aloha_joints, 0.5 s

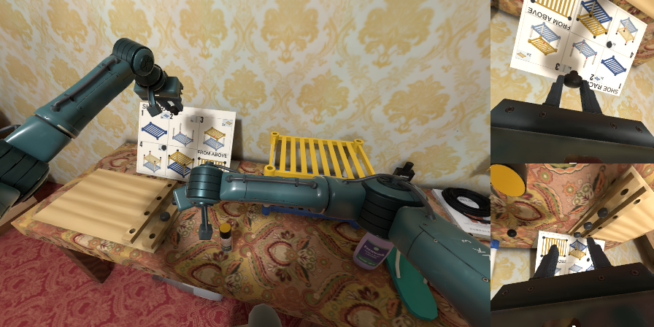R joints 74 -1 -88 90 39 -72 64, 481 167 160, 55 34 -76, -52 85 0, 52. L joints 82 34 -56 68 54 -78 25, 703 278 327, 65 0 -76, 0 100 0, 30. Torso joints 120. Base. Camera 116 7 562, 80 6 -60, 8 -100 0
[1.432, 0.597, -0.978, 1.180, 0.939, -1.356, 0.443, 0.27, 1.298, -0.015, -1.534, 1.569, 0.681, -1.255, 1.113, 0.47, 0.120, 0.000, 0.000, 0.000]

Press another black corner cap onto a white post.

[1.431, 0.597, -0.978, 1.181, 0.939, -1.355, 0.443, 0.00, 1.298, -0.015, -1.534, 1.570, 0.680, -1.256, 1.114, 0.47, 0.120, 0.012, 0.065, 0.058]
